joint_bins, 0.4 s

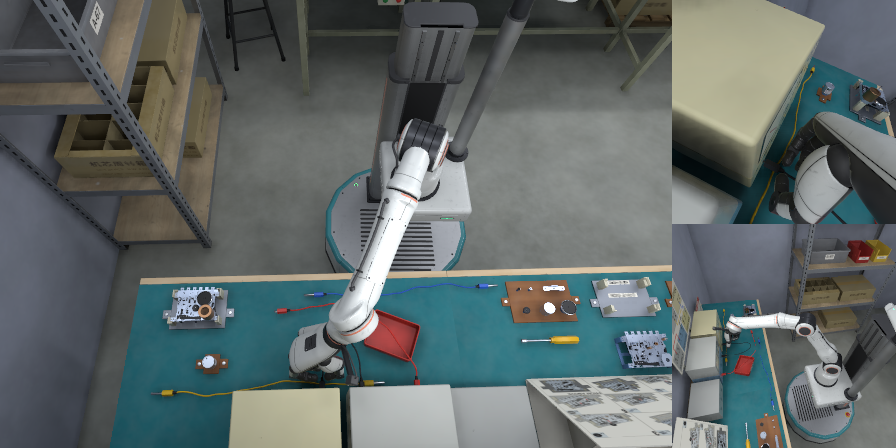R joints 23 31 79 -36 59 66, 717 -309 25, 25 24 -94, 4 -97 -24, 4, tips 25 48 154, 25 85 157, 9 62 106, -14 57 94, -31 55 84. Torso joints 304. Base. Camera 840 -290 1164, -44 1 -90, 0 100 1

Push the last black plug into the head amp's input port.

128 128 128 128 128 128 0 128 131 128 129 123 128 128 128 128 128 128 128 128 128 128 128 128 128 128
